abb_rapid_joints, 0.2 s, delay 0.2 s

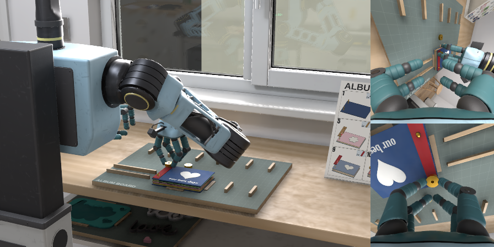R joints 37 36 -50 116 -131 107 163, 416 -140 857, 8 -2 -100, 26 97 0, 19, tips 18 -17 131, 19 18 131, -19 9 129, -19 -8 128. L joints 43 47 -58 112 -88 54 -45, 427 13 916, 3 -78 -62, -3 -62 78, 29, tips 19 23 111, 19 -23 111, -19 -23 110, -19 23 110. Torso joints 685. Base. Camera -1130 -885 1513, 87 40 -30, 41 -91 -1
T_ROB_R: MoveAbsJ [37.4,35.7,-50.2,116.5,-131.3,106.9,163.3], vmax, fine, tool0;
T_ROB_R: g_MoveTo 18.7;
T_ROB_R: Set_thumb [18.4,-16.9,130.9];
T_ROB_R: Set_index [18.6,18.1,131.5];
T_ROB_R: Set_middle [-18.6,9.1,128.8];
T_ROB_R: Set_ring [-18.6,-7.8,128.3];
T_ROB_L: MoveAbsJ [43.4,46.7,-57.9,112.0,-88.2,54.0,-45.1], vmax, fine, tool0;
T_ROB_L: g_MoveTo 29.4;
T_ROB_L: Set_thumb [18.5,23.0,110.8];
T_ROB_L: Set_index [18.6,-22.6,110.6];
T_ROB_L: Set_middle [-18.6,-22.5,110.1];
T_ROB_L: Set_ring [-18.6,22.7,110.3];
Set_torso [685.4];
Set_base [0.0,0.0,0.0];

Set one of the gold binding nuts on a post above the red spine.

T_ROB_R: MoveAbsJ [37.3,35.7,-50.2,116.4,-131.3,106.8,163.3], vmax, fine, tool0;
T_ROB_R: g_MoveTo 3.8;
T_ROB_R: Set_thumb [18.6,-11.6,129.8];
T_ROB_R: Set_index [17.6,10.1,128.4];
T_ROB_R: Set_middle [-18.6,9.0,128.6];
T_ROB_R: Set_ring [-18.6,-7.8,128.1];
T_ROB_L: g_MoveTo 111.7;
T_ROB_L: Set_thumb [18.6,65.5,131.4];
T_ROB_L: Set_index [18.6,-64.0,131.8];
T_ROB_L: Set_middle [-18.6,-63.9,131.3];
T_ROB_L: Set_ring [-18.6,64.1,131.4];
Set_base [0.1,-0.1,0.0];
